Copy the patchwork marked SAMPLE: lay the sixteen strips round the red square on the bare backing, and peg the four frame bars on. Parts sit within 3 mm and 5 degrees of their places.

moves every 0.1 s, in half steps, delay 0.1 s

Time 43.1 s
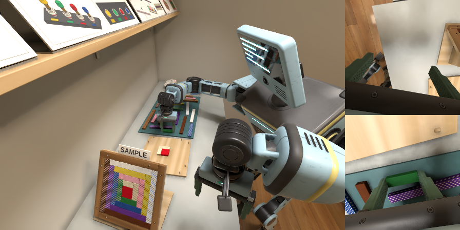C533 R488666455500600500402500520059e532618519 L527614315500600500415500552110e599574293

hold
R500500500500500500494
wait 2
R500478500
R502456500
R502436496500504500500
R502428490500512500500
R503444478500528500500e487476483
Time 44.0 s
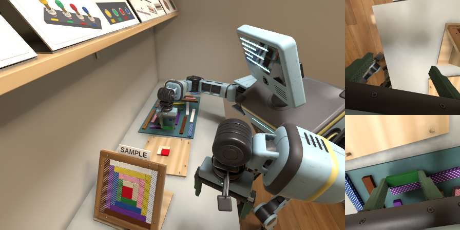C533 R489655455500600500403500523059e531615517 L527614315500600500415500552110e599574293

R504470466500542500500
R506490456500548500500
R506496452500550500500
R506500450500552500500
R506500450500552500500
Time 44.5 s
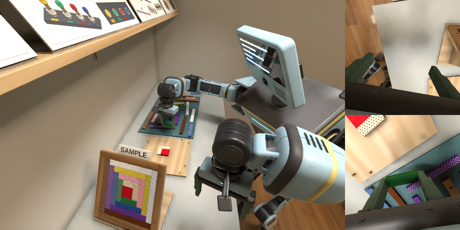C533 R490649446500600500417500556059e527612511 L527614315500600500415500552110e599575293

R506502450500552500500
R506500450500552500500
R506500450500552502500
R508500450500554502500
R508500450500554500500
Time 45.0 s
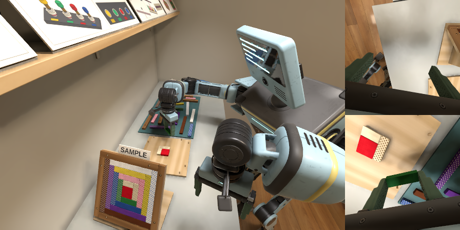C533 R492649432500600500453500588059e521612501 L527614315500600500415500552110e599575293

R506500450500552500500e486492461
R506504450500552500500
R508506450498550500500
R506506452498544500500
R506506458500536500500
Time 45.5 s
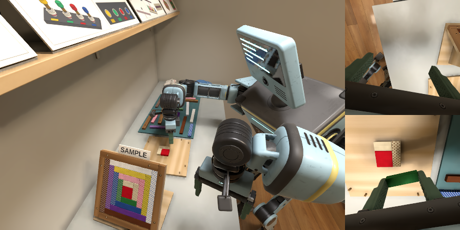C533 R494650419500600500501500600059e517612490 L527614315500600500415500552110e599574293

R506506468500520500500
R503504480
R500502490500502500500
hold
hold
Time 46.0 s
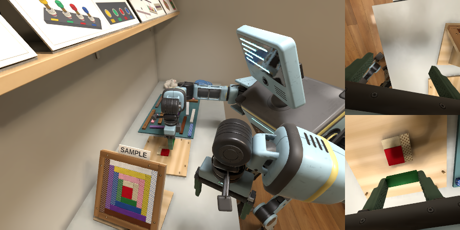C533 R495651411500600500518500598059e516612484 L527614315500600500415500552110e599574293

hold
R500512502
R498524502
R498534500
R498536500
